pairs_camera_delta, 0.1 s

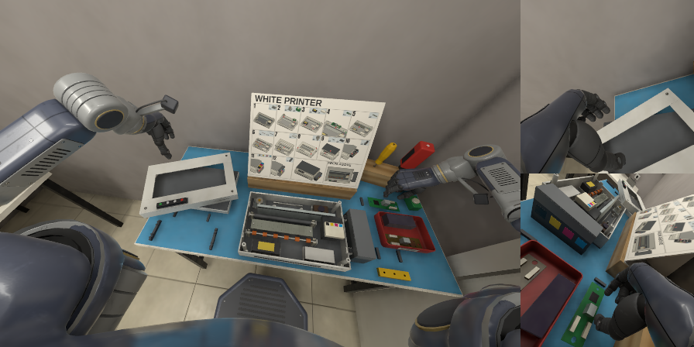R 489 83 636, -3 58 82, -99 -13 5, 20, tips 15 23 124, 15 72 125, 7 44 75, -10 40 66, -21 39 59. L -272 -86 515, 4 57 82, 24 79 -56, 68, tips 15 -5 124, 21 -88 126, 3 -88 126, -12 -88 122, -27 -90 109. Base. Camera 1431, 0 -60 -80

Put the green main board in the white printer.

R: position x=+0 y=+6 z=+8 grip=-1 thumb thumb_x=+0 thumb_y=+0 thumb_z=+0 index index_x=+0 index_y=+0 index_z=+0 middle middle_x=+0 middle_y=+0 middle_z=+0 ring ring_x=+0 ring_y=+0 ring_z=-1 little little_x=+0 little_y=+1 little_z=-1 | L: position x=+0 y=+0 z=+0 grip=+1 thumb thumb_x=+0 thumb_y=+0 thumb_z=+0 index index_x=+0 index_y=+0 index_z=+0 middle middle_x=+0 middle_y=+0 middle_z=+0 ring ring_x=+0 ring_y=+0 ring_z=+0 little little_x=+0 little_y=-1 little_z=+0 | base forward=+0 left=+0 turn_left=+0.0
